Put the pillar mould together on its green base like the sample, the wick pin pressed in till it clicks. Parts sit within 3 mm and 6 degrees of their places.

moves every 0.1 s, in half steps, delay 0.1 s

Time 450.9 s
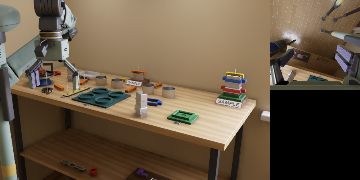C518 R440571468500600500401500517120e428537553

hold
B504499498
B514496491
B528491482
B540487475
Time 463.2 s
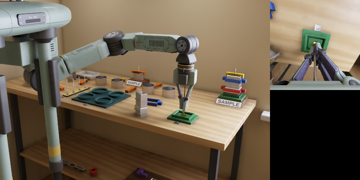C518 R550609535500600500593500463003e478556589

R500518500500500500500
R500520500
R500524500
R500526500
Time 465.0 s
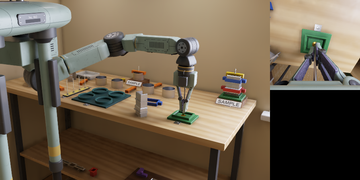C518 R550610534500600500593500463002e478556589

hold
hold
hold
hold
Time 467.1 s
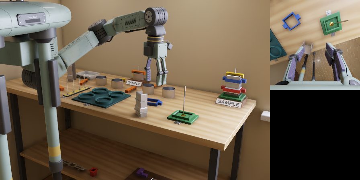C518 R515584542501600500555500416066e456546609

R452530510500522503500
R475526504
R490518500
R498510501
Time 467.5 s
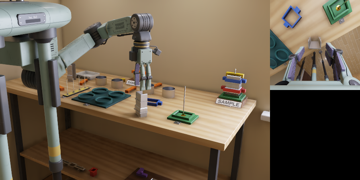C518 R506590543500600500543500410066e453549613

hold
R500500500
hold
hold
hold
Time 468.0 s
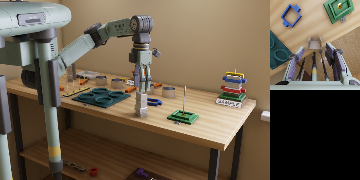C518 R506591543500600500543500410066e453549614

R497512500
R496524498500500500491
R498534497
R499536498
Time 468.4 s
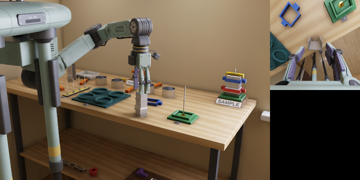C518 R506595543500600500543500410061e453551614

R500528500
R500518500499500498484
R500508500e502512503
hold
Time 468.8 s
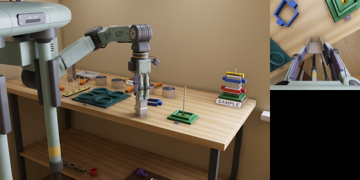C518 R506600543500600500543500410048e453553615

R500500500
hold
hold
R500498500501500502490
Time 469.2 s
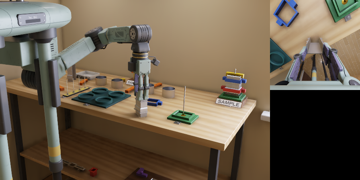C518 R506600543500600500543499410048e453554615

R500484500
R502464499500504500500
R512438499499516498500
R527422499502530499500
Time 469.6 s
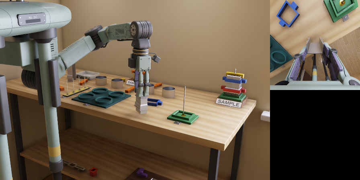C518 R507592543500600500538500408047e454551614

R555428495500546500500
R581444490500558500500
R598472489502566499500
R605494489502570499500
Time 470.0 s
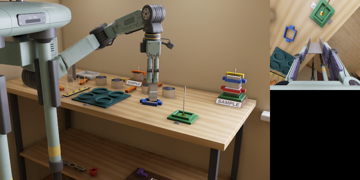C518 R522580541499600500498500400047e464549603

R608516489500570497500
R602532491500564497500
R576548494500550497500e532514463
R548554496500532497500e515512483
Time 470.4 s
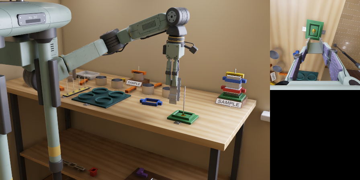C518 R543586539499600500454499411047e475554591

R524544499500518497500
R507528499
R500514500
R500504500
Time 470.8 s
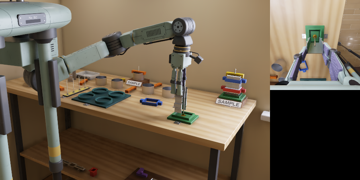C518 R546593539500600500447500415047e476556591

hold
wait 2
R498506501
R500512503499498498500
R500516503
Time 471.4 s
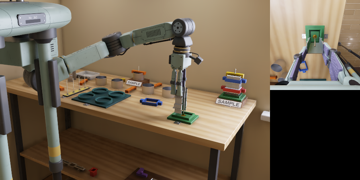C518 R546594539500600500447500415047e476557592

R500514500
R500512500
R500512500
hold
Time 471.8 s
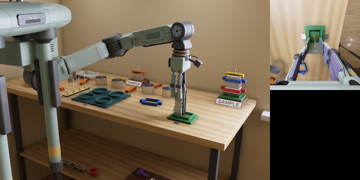C518 R546597539500600499448500415047e476558593

hold
hold
R500500500500500500515
hold
hold
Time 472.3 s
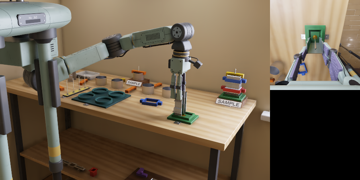C518 R546597539501600499448500415049e476558593

hold
hold
hold
R500492500
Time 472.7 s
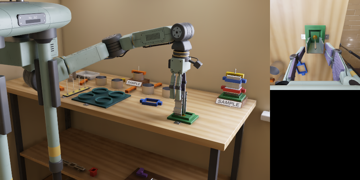C518 R546597539501600499448500415063e476558593

R500476500
R489460509500496500504
R471452528500488500500
R447456552500476500500
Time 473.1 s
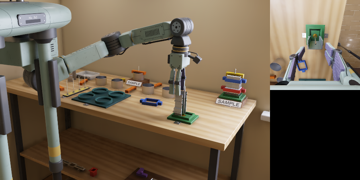C518 R543590542501600499451500413067e474555595

R425472573500464500500
R414486585500454500500
R409496588500448500500
R408500590500442503500
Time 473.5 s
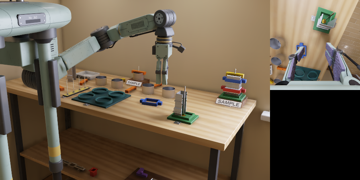C518 R526586559502600500481500402066e456551612

R406500588500438503500e396498568
R408500587500434503500e391498559
R408500590500428503500e382494551
R409500588498426501500e378492539
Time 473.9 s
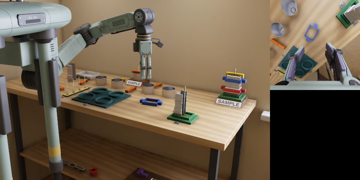C518 R506586578502600500530500405067e432550625

R409500588498424501500e375492529
R408500590500420503500e372490518
R410500586500420503500e377492507
R406500588501418502500e372494498
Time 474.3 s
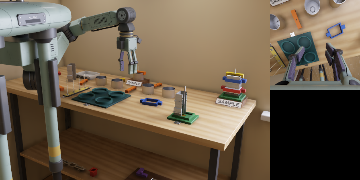C518 R486586597502600500578499437066e404549630

R406500588500420500500
R411500587498420501500
R411500587500420503500
R409500588500420503500
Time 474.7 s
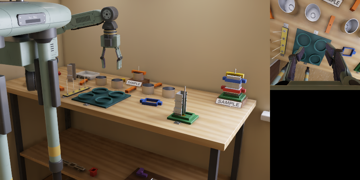C518 R466585616501600501600499493066e378547626

R409500588500422500500
R411500587500424500500e419500461
R412500586500426503500e433500463
R410500586500430503500
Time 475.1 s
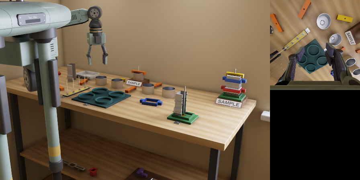C518 R446586635501600500587499550066e360547617

R411500587501434502500
R411500587500438500500
R409500588500440500500
R411502587501446502500
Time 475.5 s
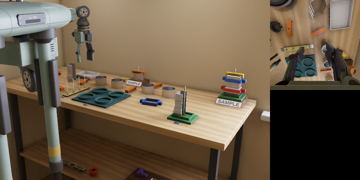C518 R426586654501600500553500585066e350546610

R414504582501454502500e481508489
R424510575501462502500
R438518561501472502500
R459520542501482502500
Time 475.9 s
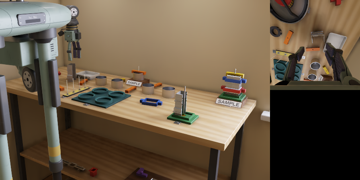C518 R409588670500600500526500597067e347548608

R482518522
R495514509
hold
hold
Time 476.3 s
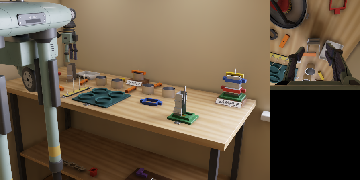C518 R407590673500600500523500597067e347549608

hold
hold
R500500500
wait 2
R498512497
R495524494500500500491
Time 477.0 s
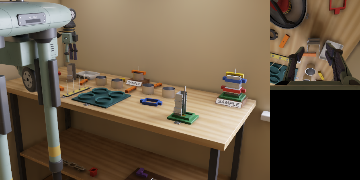C518 R407591673500600500523500597067e346550608

R495536494
R498536497
R500530500
R500518500499498498484
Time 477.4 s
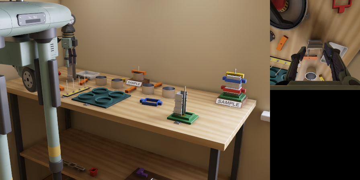C518 R406598672500600500523500597058e344553608

R500508500
R500502500500500500500
hold
hold
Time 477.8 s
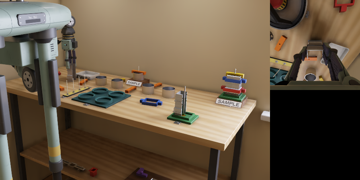C518 R406599672500600500522500597048e344553608

hold
R500498500500500500490
R500484500
R500462500
R500432500
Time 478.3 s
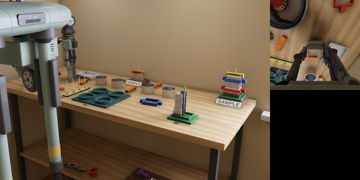C518 R406597672500600500522500597047e345552608

R506412495500502500500
R535418467500514500500
R566438438501528502500e521472501
R587458420501540502500
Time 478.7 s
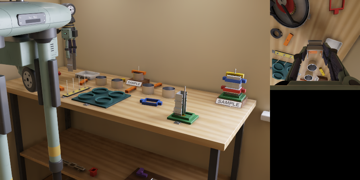C518 R411581667500600500529500596047e349544607

R595476413498546501500
R598486411497550500500
R596488412499554498500
R598486411499560498500
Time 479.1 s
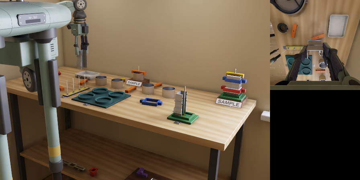C518 R431575649499600501560500580047e356541610

R595486411497562500500e555500538
R596488412497566500500
R596488412499570498500
R596488412499572498500
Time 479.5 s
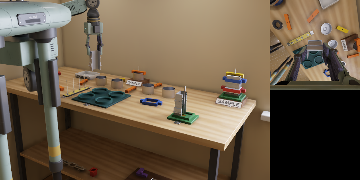C518 R452572629499600500591501542047e370539618

R595488413499570498500
R595486413499572498500
R598486411499576498500e615500524
R598486411500578500500e620502518
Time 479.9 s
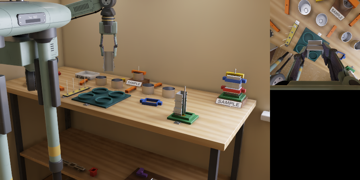C518 R473569610499600500599500489047e392538624

R595486413499576498500e621502505
R593486415499574498500e622500494
R596486412500576497500e625502484
R596488412500574497500e624502474
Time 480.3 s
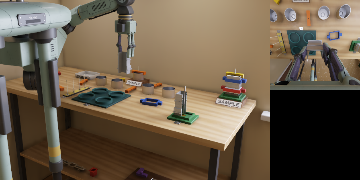C518 R493566591499600500577501436047e419538623

R597488409499574498500e625504461
R595488413499570498500e620504449
R595486416500568497500e613506440
R596486415500566497500
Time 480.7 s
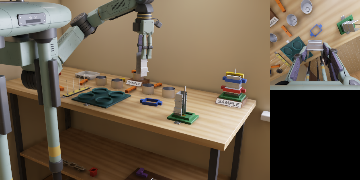C518 R514564572499600500532500405047e446539612

R598486411500564497500
R598488414500560497500
R598488414500558497500
R596490415500550497500
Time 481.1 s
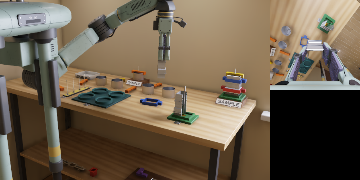C518 R535561553499600500485500401047e468539591

R596496415500548497500
R586530425500542497500e555514391
R569568442500534497500e541530435
R539600472500520497500e524548504
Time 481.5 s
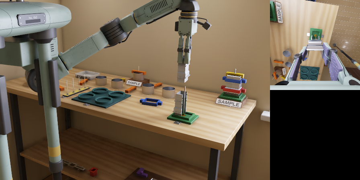C518 R554564535499600500453500412047e481543568

R515618493e511556550
R502608506e503546556
R499582506
R500552503
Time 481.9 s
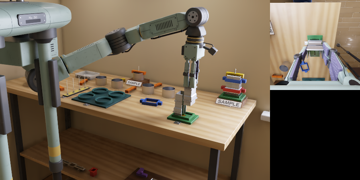C518 R557587532500600500447500415047e482553577

R501530502
R500514503
hold
hold
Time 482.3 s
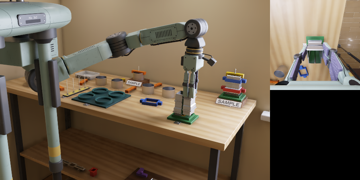C518 R557593533500600500447500415047e482555578

hold
hold
R497502502
R494508505
R494514505
